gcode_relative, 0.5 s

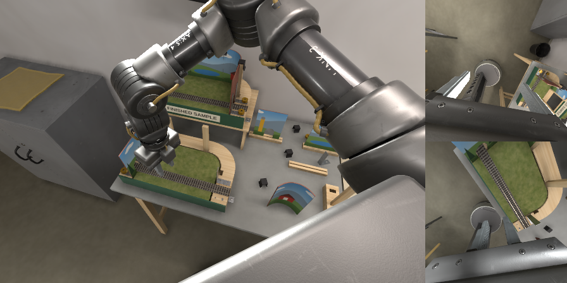R 459 -23 250, 1 0 -100, 49 -87 0, 31. L 331 401 497, 0 -1 -100, 82 -57 0, 110. Base. Head -23 52. Camera 120 -29 767, 57 -24 -79, -39 -92 0

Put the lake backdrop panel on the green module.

T1 G91 G1 X-5.3 Y-132.9 Z-8.7 A-0.1 B0.2 C-31.3 S30.5
M100 (base) 0.3 0.0 0.0
